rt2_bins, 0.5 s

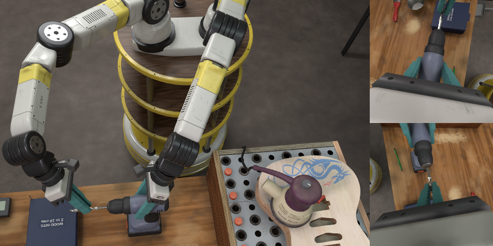R 766 -381 209, 28 43 -86, 95 0 31, 9. L 771 -230 191, 19 -43 -88, -98 0 -21, 54. Camera 1171 -222 1255, -53 13 -84, 13 99 7

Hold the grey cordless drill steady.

0 128 137 129 128 128 128 255 128 128 128 128 128 128 152
